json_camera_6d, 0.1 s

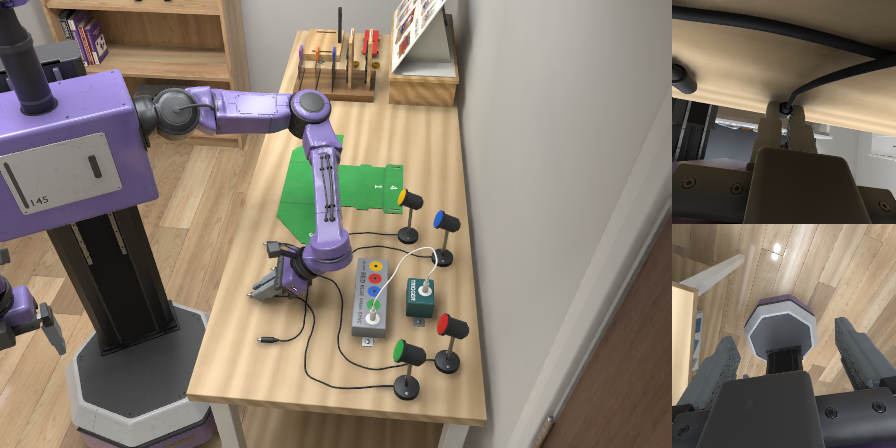R -476 201 889, 0 71 70, -91 29 -30, 94. L -165 147 1270, -75 47 47, -1 70 -71, 10. Base. Camera 1013, 0 -71 -70
{"right": {"position": [-0.476, 0.201, 0.889], "rotation": [0.415, 0.636, -0.650, -0.910, 0.291, -0.296], "gripper": 0.094}, "left": {"position": [-0.165, 0.147, 1.270], "rotation": [0.660, 0.540, 0.522, -0.010, 0.702, -0.713], "gripper": 0.010}, "base": [0.000, 0.000, 0.000]}

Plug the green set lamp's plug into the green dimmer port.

{"right": {"position": [-0.477, 0.201, 0.889], "rotation": [0.415, 0.636, -0.650, -0.910, 0.292, -0.296], "gripper": 0.094}, "left": {"position": [-0.154, 0.131, 1.252], "rotation": [0.735, 0.488, 0.471, -0.010, 0.702, -0.712], "gripper": 0.000}, "base": [0.000, 0.000, 0.000]}
